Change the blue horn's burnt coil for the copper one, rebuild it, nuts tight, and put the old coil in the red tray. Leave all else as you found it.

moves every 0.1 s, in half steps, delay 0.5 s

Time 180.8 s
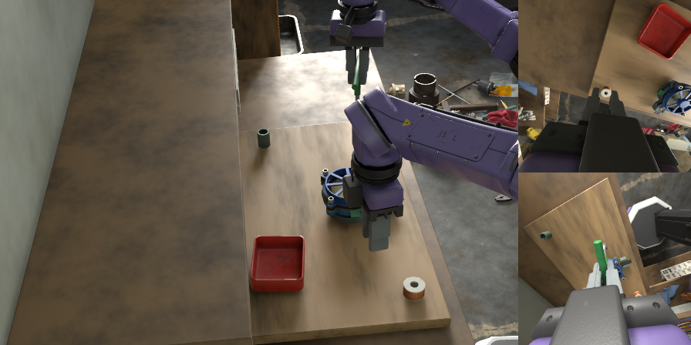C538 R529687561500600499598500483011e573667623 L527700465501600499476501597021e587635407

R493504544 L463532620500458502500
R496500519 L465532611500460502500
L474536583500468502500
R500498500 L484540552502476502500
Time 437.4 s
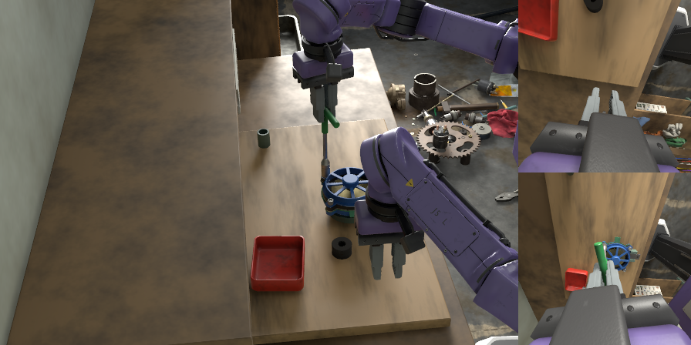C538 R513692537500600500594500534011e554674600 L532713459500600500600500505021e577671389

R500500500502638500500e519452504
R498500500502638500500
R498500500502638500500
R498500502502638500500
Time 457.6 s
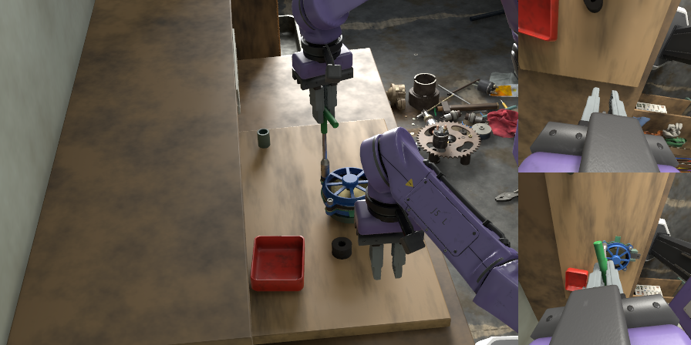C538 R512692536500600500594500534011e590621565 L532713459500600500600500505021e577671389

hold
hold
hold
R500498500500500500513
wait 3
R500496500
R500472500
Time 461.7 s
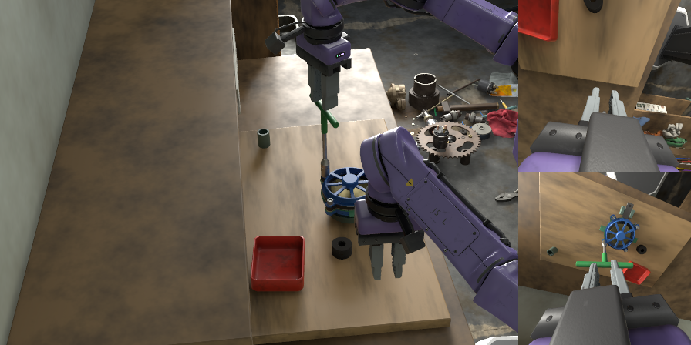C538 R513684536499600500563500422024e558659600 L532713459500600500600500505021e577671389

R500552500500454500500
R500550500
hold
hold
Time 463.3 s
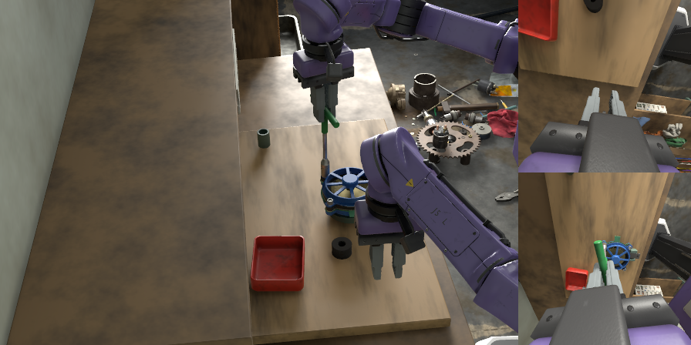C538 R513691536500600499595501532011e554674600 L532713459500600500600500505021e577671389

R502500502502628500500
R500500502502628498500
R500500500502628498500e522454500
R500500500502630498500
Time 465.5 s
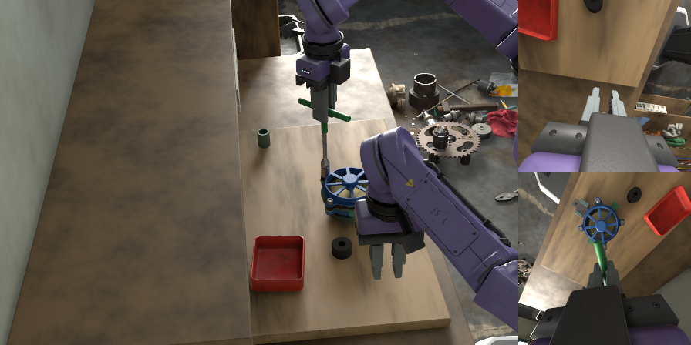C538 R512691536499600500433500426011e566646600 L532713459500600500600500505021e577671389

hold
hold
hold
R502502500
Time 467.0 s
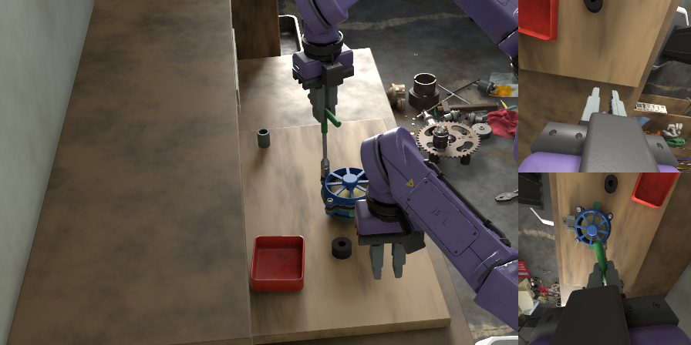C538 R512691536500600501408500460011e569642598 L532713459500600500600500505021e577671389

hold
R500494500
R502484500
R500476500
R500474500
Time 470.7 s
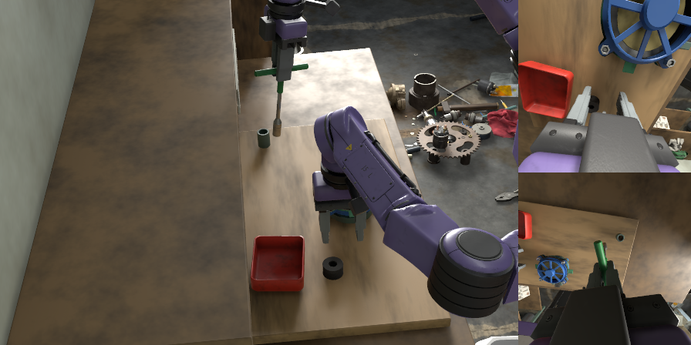C538 R493690571488599497465499594011e578636602 L518728496500600499600500504049e552674420

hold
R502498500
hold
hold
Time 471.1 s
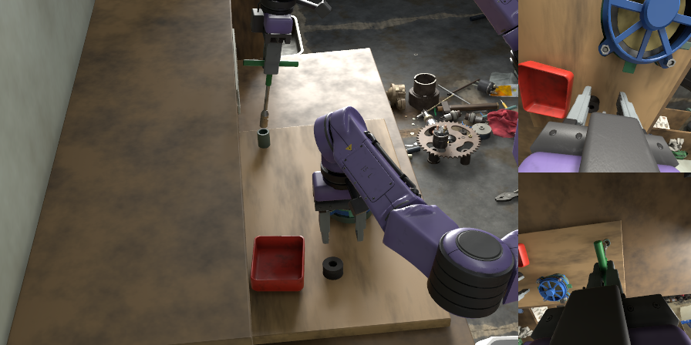C538 R488691580484599499489499599011e578637603 L518728496500600499600500504049e552674420

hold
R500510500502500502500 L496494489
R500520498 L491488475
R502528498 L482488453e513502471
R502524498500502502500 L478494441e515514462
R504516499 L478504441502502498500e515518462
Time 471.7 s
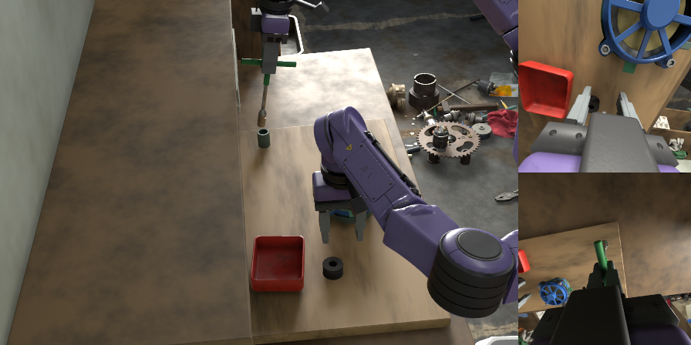C538 R487692581483599499493500600011e577637603 L518728496500600499600500504049e552674420

R506506501 L483512456
R506506501500500498500 L489512476
R503504504501500494500
R496504503502500487500
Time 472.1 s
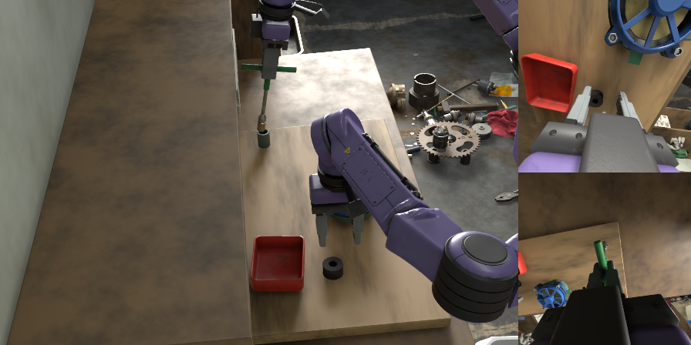C538 R487695581483599500493499600011e577637603 L516727493500600499600500504049e553673418

R488504500501500485500
R482502500501500485500
R484504499502500487500
R487502498
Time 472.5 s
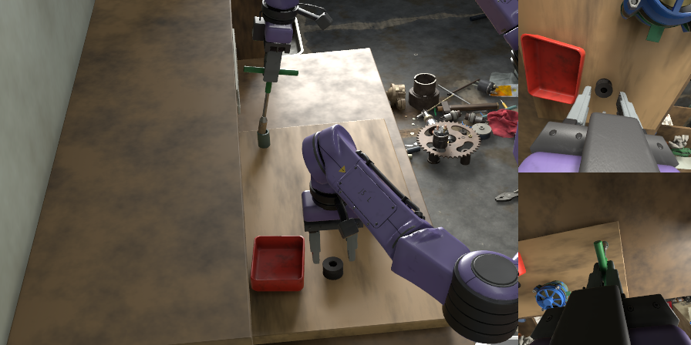C538 R488696581482598500493499600011e578637604 L513728484501600500600499503049e556676412

hold
hold
hold
R498506500500500500500 L500514500500498502500
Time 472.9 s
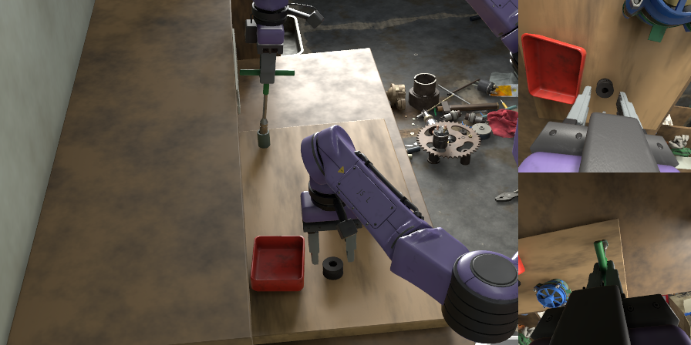C538 R486697581490600500493499600011e574639601 L513728484501600500600499503049e556676412

R494518501502500498500 L500528500
R492528500501500496500 L502538500
R492530500501500496500 L500538500
R494524499 L500526500
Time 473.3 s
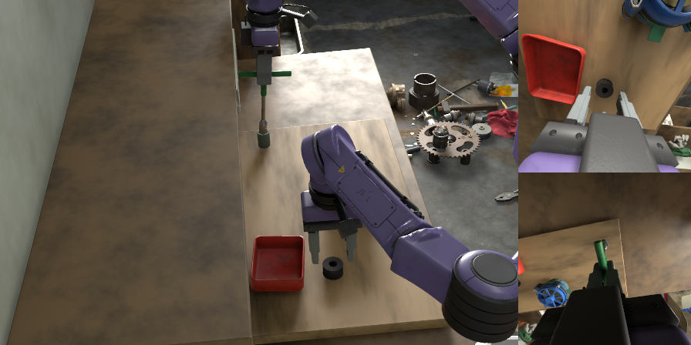C538 R485698581493600500493499600011e571640598 L513728484501600500600499503049e556676412

R498516500
R498508500
hold
R498500500
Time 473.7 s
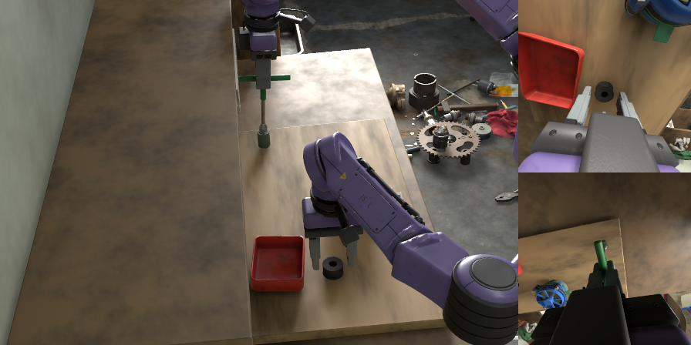C538 R484701581495600501493499600011e569642598 L513733484500600500600500504049e556678412

hold
hold
R498500500500500500526 L500500500500500500460
L500500500500500500460
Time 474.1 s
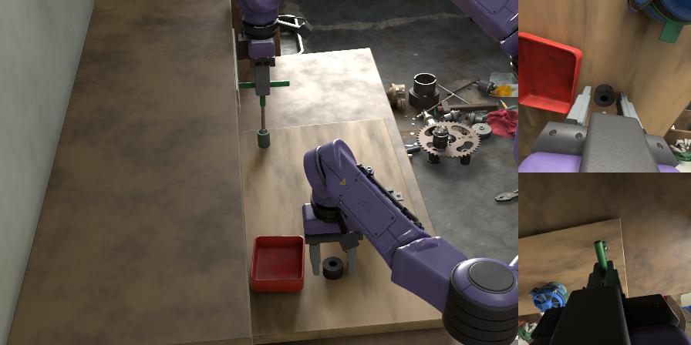C538 R484704581496600501493499600011e568643597 L513735484500600500600500504049e555679412

R500500500 L500500500500500500465
hold
R500488500 L500490500
R500470500 L500472500e502490500
R504452501 L498452500e502480502
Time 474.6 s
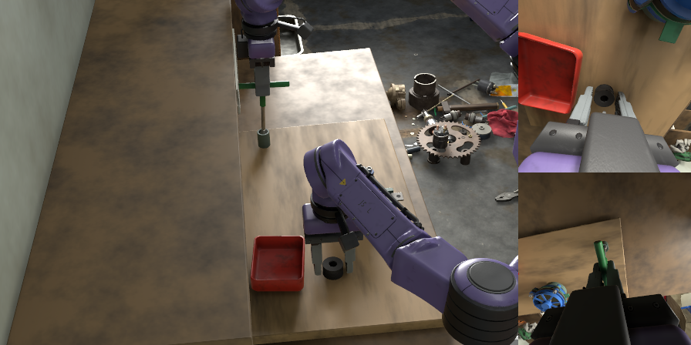C538 R483704581496600501493499600026e567643597 L513735484500600500600500504035e555679412

R516440501 L496438501e503474504
R541442502 L478442502e497474515
R575456506499500496500 L448456506e486482533
R602472508e580462553 L417476512e476496552
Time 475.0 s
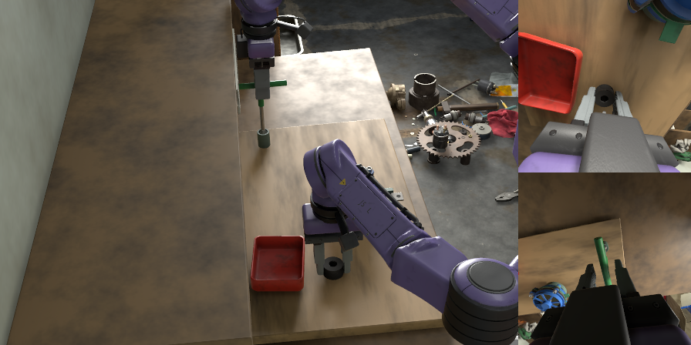C538 R483704581497600501493499600037e567643597 L513735484500600500600500504034e555679412

R612480510499500494500e587468560 L395488517e469506567
R606484508499500494500 L399504516e471514569
R587486505499498494500 L421516512e478518555
R560492502 L452522503
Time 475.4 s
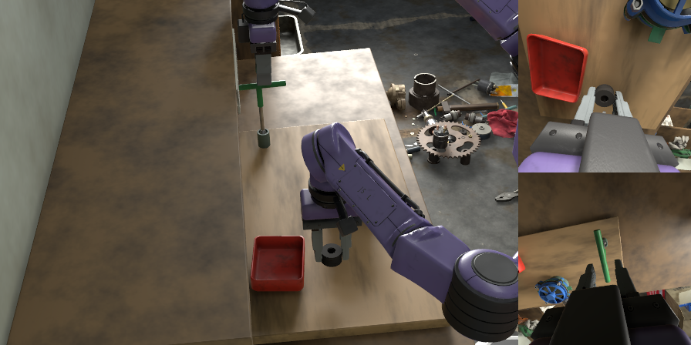C538 R486695581496600501493499600037e570640597 L512726484500600500600500504034e556675413

L478516500
R512500500 L492508500
hold
hold
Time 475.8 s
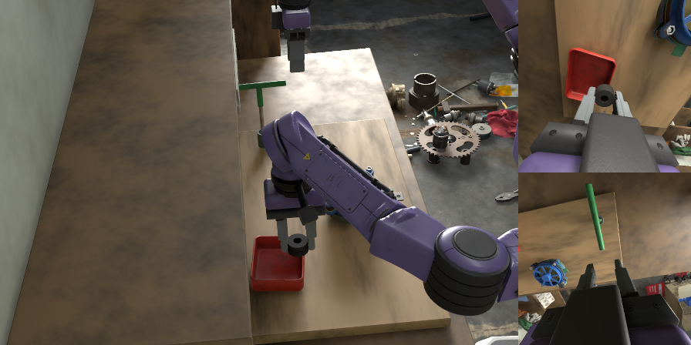C538 R503690583498600500493500600037e585634607 L496723486501600500600499504034e551675424

hold
hold
hold
hold
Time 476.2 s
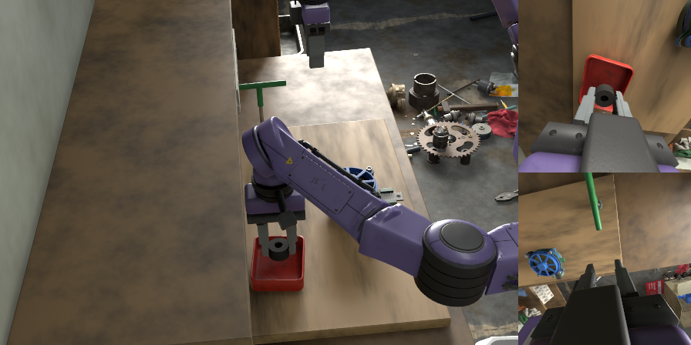C538 R511689583500600500492500600037e591633610 L490725487500600500600500504034e549677428

hold
L498514500
L496526503
L496536503502500500500
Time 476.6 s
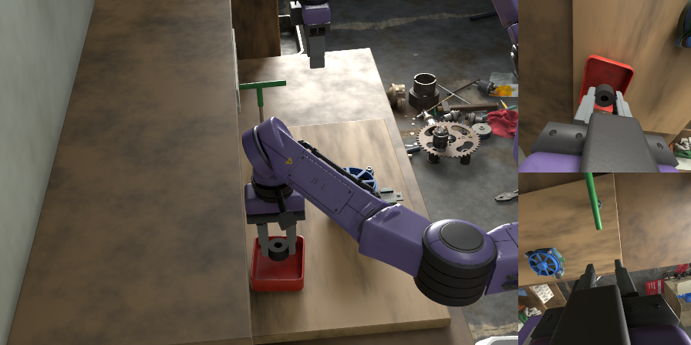C538 R511689583500600500492500600037e591633610 L490726487500600500600500504034e549677428

L496534501
L498530500
L500526500
L502518500
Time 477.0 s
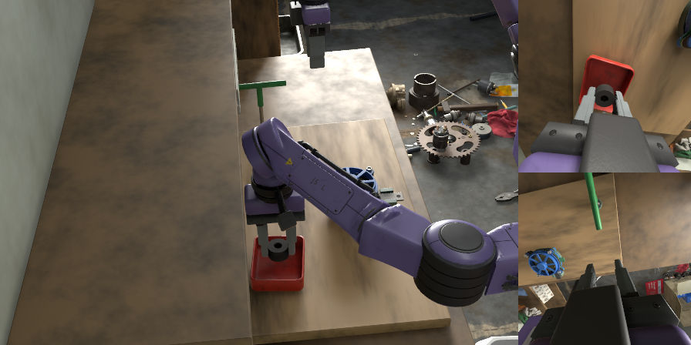C538 R511689583500600500492500600037e591633610 L489727487500600500600500504034e549677428

L502510500
hold
hold
L500502500500498500512
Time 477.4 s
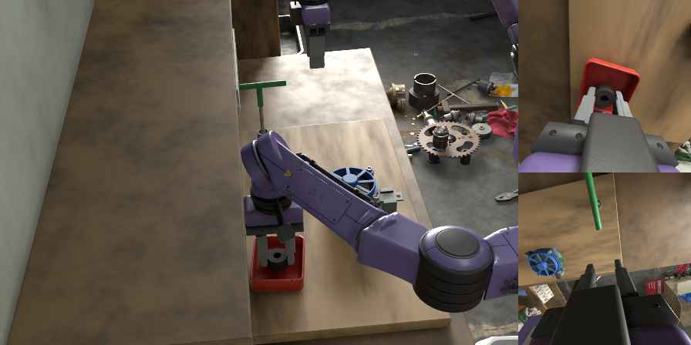C538 R511689583500600500492500600037e591633610 L489732487500600501600500504034e549680428

hold
hold
hold
L500488500
L500468500e502492500
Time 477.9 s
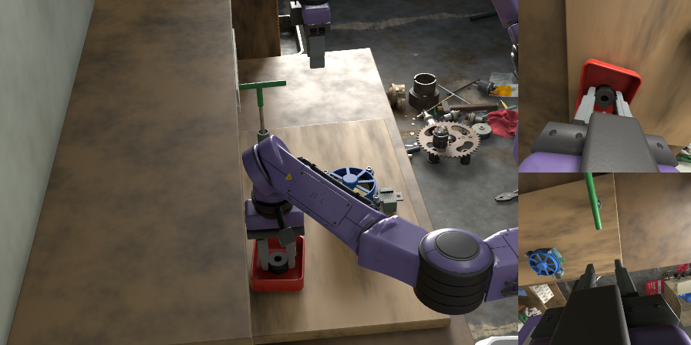C538 R511689583500600500492500600037e591633610 L489734487500600501600500504034e549681428

L504446499e502482500
L512432498
L533426489
L560426482
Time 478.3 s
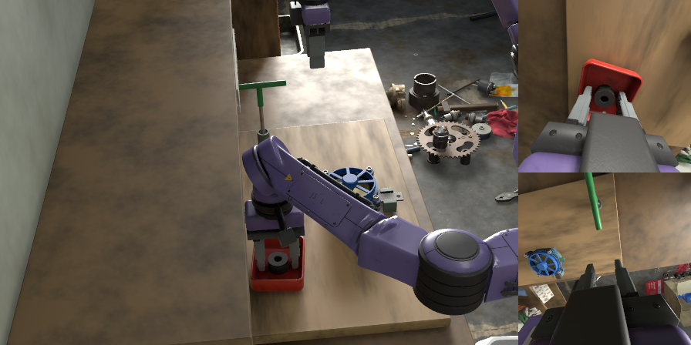C538 R511689583500600500492500600037e591633610 L489734487500600501600500505046e549681428

L583428477
L595430473e538454435
L587436475e538460444
L571448480e530472457
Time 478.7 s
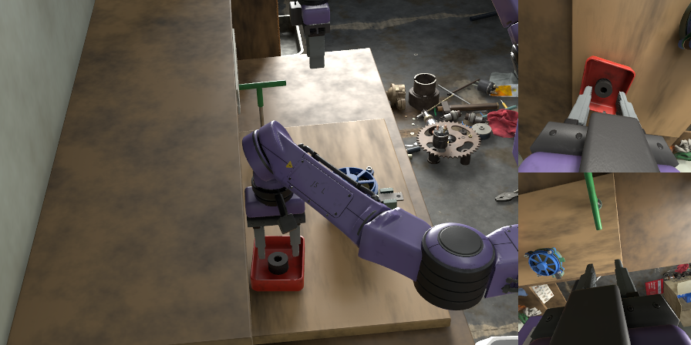C538 R511689583500600500492500600037e591633610 L490725487500600501600500505046e549678428

L548464486
L527482495
hold
hold
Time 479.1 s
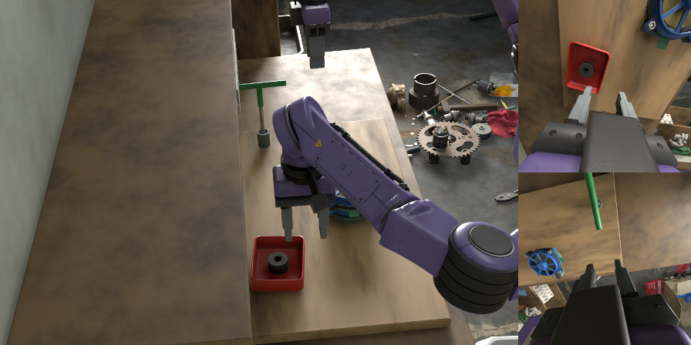C538 R511689583500600500492500600037e590633610 L504713483499600501600501505046e554670418

hold
hold
hold
hold
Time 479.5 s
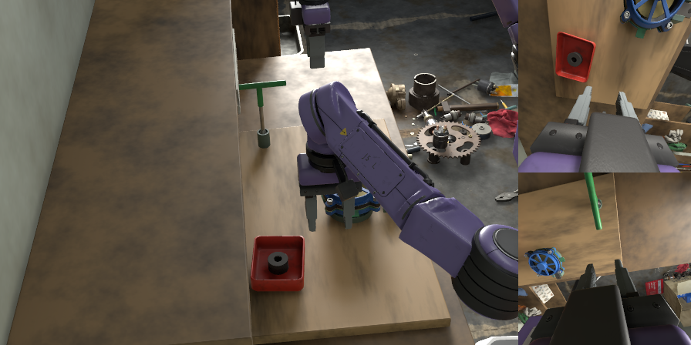C538 R511689583500600500492500600037e590633610 L512707481499600501600501505046e558666412

hold
hold
hold
hold
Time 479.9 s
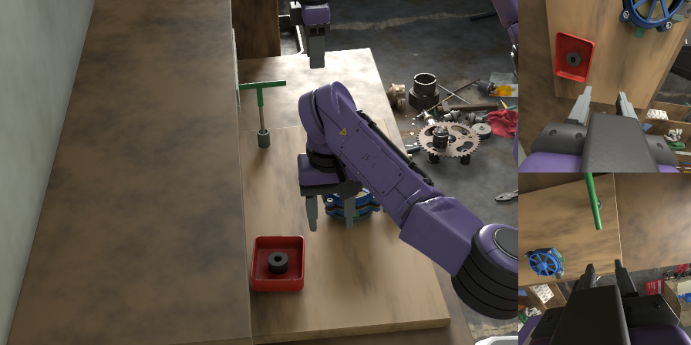C538 R511689583500600500492500600037e591633610 L512707481500600501600500505046e558665412

hold
hold
hold
hold
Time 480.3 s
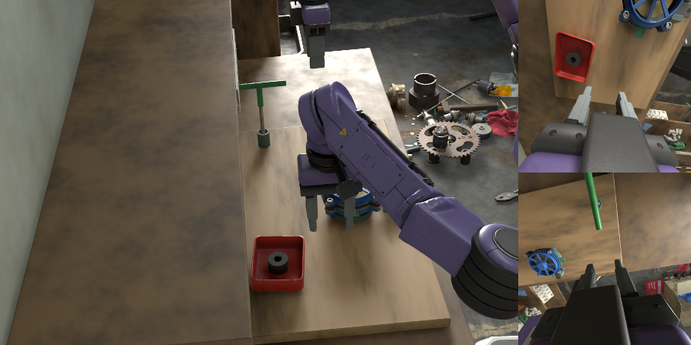C538 R511689583500600500492500600037e591633610 L512707481500600501600500505046e558665412

done
